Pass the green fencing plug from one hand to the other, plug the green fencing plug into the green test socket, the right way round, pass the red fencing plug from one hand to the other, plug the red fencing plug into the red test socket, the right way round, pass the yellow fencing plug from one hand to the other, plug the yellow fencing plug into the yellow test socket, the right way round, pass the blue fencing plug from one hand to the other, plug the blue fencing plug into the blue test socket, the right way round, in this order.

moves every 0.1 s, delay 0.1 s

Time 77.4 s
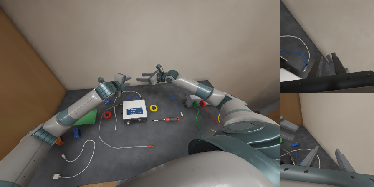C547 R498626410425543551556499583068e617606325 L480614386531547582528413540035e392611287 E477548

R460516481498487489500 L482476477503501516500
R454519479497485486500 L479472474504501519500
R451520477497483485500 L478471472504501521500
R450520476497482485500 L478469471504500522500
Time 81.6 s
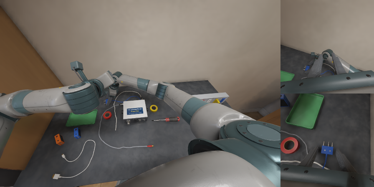C547 R430668381456589491480500598059e537605351 L456581356494543590586456526035e379572297 E477548

R501499499500500500460
R501499499500500500490
R500499499500500500490
R500499499500500500490
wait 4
R501487499
R501473499
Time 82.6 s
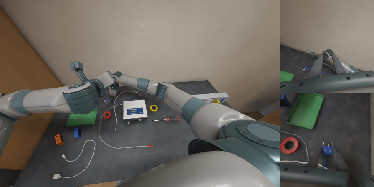C547 R430668381456589491480500598044e537605351 L456581356494543590586456526035e379572297 E477548

R500455499
R500443499499500500500
R502438498496504502500
R504438498492508504500
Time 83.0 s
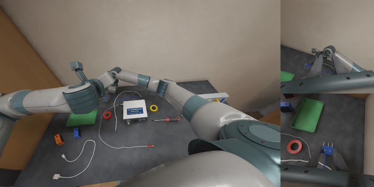C547 R430654381455589491481500598044e539598355 L456581356494543590586456526035e379572297 E477548

R506447498488512506500
R506456498486514508500
R506465498485516509500
R506470498484516509500
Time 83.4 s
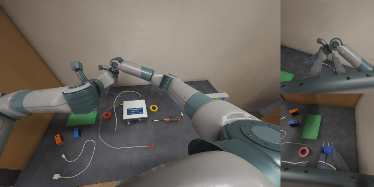C547 R431638381449585487492510599044e543595357 L456581356494543590586456526035e379572297 E477548

R506472498484516509500
R506473499484516509500
R506474499485517509500
R506475499485517508500
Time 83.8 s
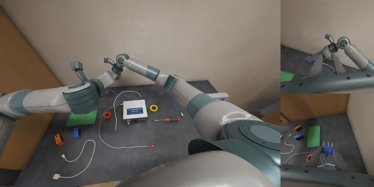C547 R433629381438576483508528596044e550597356 L456581356494543590586456526035e379572297 E477548

R506476499485516508500
R506477499485516508500
R506480500485516509500
R506480499485516509500
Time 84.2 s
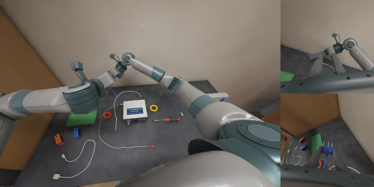C547 R435620381427566484524547585044e558601354 L456581356494543590586456526035e379572297 E477548

R506482500484517509500
R506482500484517509500
R507484501485516509500
R507484501485516509500 L500500499
